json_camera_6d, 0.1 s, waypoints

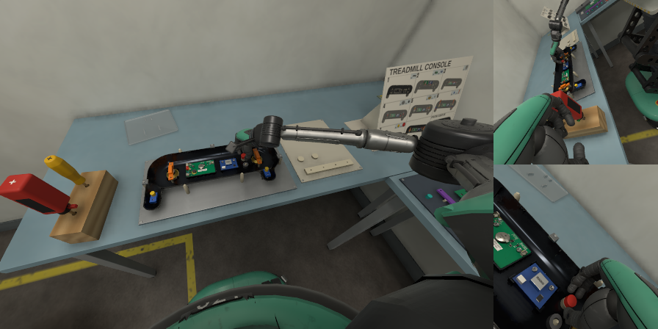R -10 -37 643, -4 58 81, -48 -73 50, 21, tips 15 29 124, 24 65 125, 6 64 125, -10 42 59, -21 41 54. L -528 98 279, -2 62 78, -87 38 -32, 16, tips 17 -25 107, 17 -68 108, 6 -43 74, -10 -41 66, -21 -39 59. Base. Head -15 47. Camera 515, 2 -62 -79
{"right": {"position": [-0.010, -0.037, 0.643], "rotation": [-0.878, 0.366, -0.309, -0.477, -0.725, 0.497], "gripper": 0.021, "thumb": [0.015, 0.029, 0.124], "index": [0.024, 0.065, 0.125], "middle": [0.006, 0.064, 0.125], "ring": [-0.010, 0.042, 0.059], "little": [-0.021, 0.041, 0.054]}, "left": {"position": [-0.528, 0.098, 0.279], "rotation": [0.494, 0.687, -0.533, -0.869, 0.376, -0.321], "gripper": 0.016, "thumb": [0.017, -0.025, 0.107], "index": [0.017, -0.068, 0.108], "middle": [0.006, -0.043, 0.074], "ring": [-0.010, -0.041, 0.066], "little": [-0.021, -0.039, 0.059]}, "base": [0.000, 0.000, 0.000], "head": [-0.258, 0.815]}

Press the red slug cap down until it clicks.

{"right": {"position": [-0.010, -0.038, 0.642], "rotation": [-0.876, 0.366, -0.314, -0.480, -0.720, 0.501], "gripper": 0.022, "thumb": [0.015, 0.029, 0.125], "index": [0.024, 0.066, 0.125], "middle": [0.006, 0.066, 0.125], "ring": [-0.010, 0.042, 0.063], "little": [-0.021, 0.039, 0.056]}, "left": {"position": [-0.529, 0.098, 0.279], "rotation": [0.494, 0.687, -0.533, -0.869, 0.376, -0.321], "gripper": 0.016, "thumb": [0.017, -0.025, 0.107], "index": [0.017, -0.069, 0.108], "middle": [0.006, -0.043, 0.074], "ring": [-0.010, -0.041, 0.066], "little": [-0.021, -0.039, 0.059]}, "base": [0.000, -0.001, 0.000], "head": [-0.252, 0.815]}
